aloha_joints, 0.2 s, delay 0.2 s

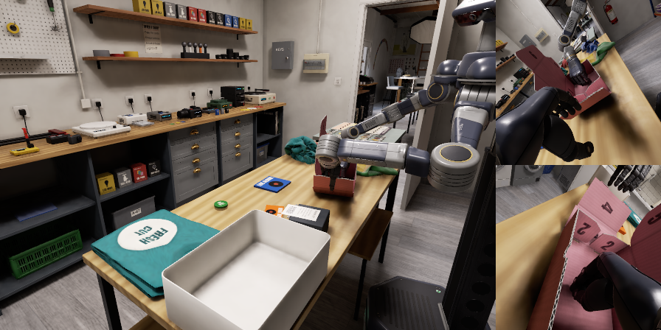R joints 49 62 -107 86 91 -44 -49, 443 -91 816, 1 1 -100, 20 98 1, 0, tips 12 44 123, 20 48 124, 4 49 124, -12 51 121, -28 53 109. L joints 65 65 -86 76 118 -79 -84, 457 227 938, 1 -28 -96, -3 96 -28, 58, tips 15 -10 125, 21 -84 126, 4 -84 125, -12 -85 122, -27 -87 109. Torso joints 615. Base. Camera 384 1221 1336, 36 -87 -33, -93 -38 -1
[1.138, 1.140, -1.503, 1.329, 2.059, -1.374, -1.467, 0.61, 0.015, -0.010, 0.125, 0.021, -0.084, 0.126, 0.004, -0.084, 0.125, -0.012, -0.085, 0.122, -0.027, -0.087, 0.109, 0.857, 1.087, -1.866, 1.495, 1.585, -0.766, -0.855, 0.00, 0.012, 0.044, 0.123, 0.020, 0.048, 0.124, 0.004, 0.049, 0.124, -0.012, 0.051, 0.121, -0.028, 0.053, 0.109, 0.615, 0.000, 0.000, 0.000]

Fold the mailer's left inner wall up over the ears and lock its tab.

[1.101, 1.047, -1.559, 1.255, 2.003, -1.310, -1.551, 0.62, 0.015, -0.009, 0.125, 0.021, -0.085, 0.126, 0.004, -0.084, 0.125, -0.012, -0.086, 0.122, -0.027, -0.087, 0.109, 0.854, 1.072, -1.878, 1.471, 1.575, -0.759, -0.872, 0.00, 0.016, 0.059, 0.116, 0.020, 0.040, 0.121, 0.005, 0.045, 0.123, -0.012, 0.051, 0.121, -0.028, 0.053, 0.109, 0.614, 0.000, 0.000, 0.000]
